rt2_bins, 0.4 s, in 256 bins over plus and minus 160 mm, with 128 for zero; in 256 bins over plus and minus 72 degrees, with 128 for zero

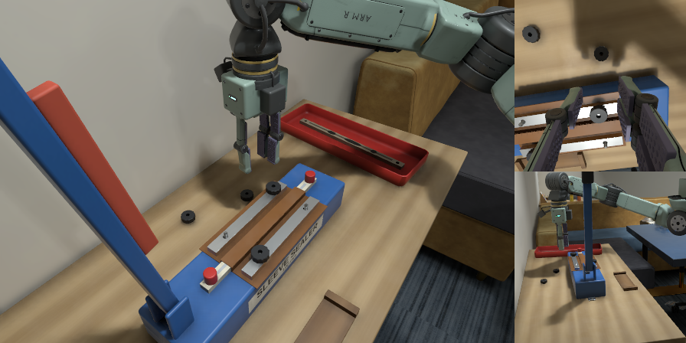R 737 117 123, 0 1 -100, 0 -100 -1, 39. Base. Camera 394 417 461, 58 -51 -63, -67 -74 -2

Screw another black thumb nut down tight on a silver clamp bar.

0 149 127 81 128 128 153 172 128 128 128
